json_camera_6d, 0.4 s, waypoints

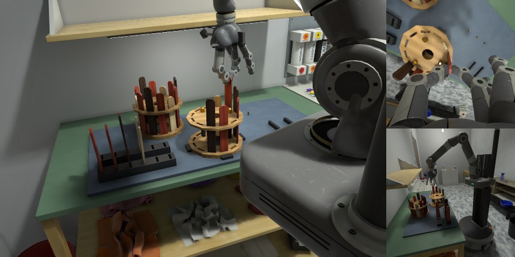R 120 -177 938, 11 86 50, 67 -44 60, 0, tips 0 -14 175, 30 95 176, 0 9 178, -30 94 176. Base. Camera 521, -6 -89 -46
{"arm": {"position": [0.120, -0.177, 0.938], "rotation": [-0.734, -0.274, 0.622, 0.671, -0.435, 0.600], "gripper": 0.000, "thumb": [0.000, -0.014, 0.175], "index": [0.030, 0.095, 0.176], "middle": [0.000, 0.009, 0.178], "ring": [-0.030, 0.094, 0.176]}, "base": [0.000, 0.000, 0.000]}

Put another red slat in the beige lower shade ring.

{"arm": {"position": [0.123, -0.139, 0.957], "rotation": [-0.734, -0.275, 0.622, 0.671, -0.436, 0.600], "gripper": 0.000, "thumb": [0.000, -0.002, 0.170], "index": [0.030, 0.095, 0.176], "middle": [0.000, -0.011, 0.168], "ring": [-0.030, 0.094, 0.176]}, "base": [0.000, 0.000, 0.000]}
